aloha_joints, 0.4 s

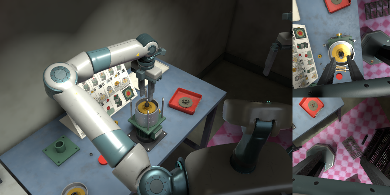R joints 147 55 -114 108 -53 104 -130, 455 -345 418, 1 0 -100, 0 -100 0, 128. L joints 122 41 -105 111 -65 88 17, 532 197 280, 1 0 -100, -76 -65 0, 37. Torso joints 618. Base. Camera -313 318 1088, 71 -10 -69, -14 -99 0
[2.138, 0.711, -1.825, 1.929, -1.136, 1.541, 0.301, 0.29, 2.572, 0.965, -1.985, 1.876, -0.931, 1.822, -2.265, 1.00, 0.618, 0.000, 0.000, 0.000]

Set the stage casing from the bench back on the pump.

[2.229, 0.949, -1.812, 2.111, -1.101, 1.633, 0.275, 0.48, 2.571, 0.966, -1.985, 1.877, -0.932, 1.821, -2.265, 1.00, 0.618, 0.000, 0.000, 0.000]
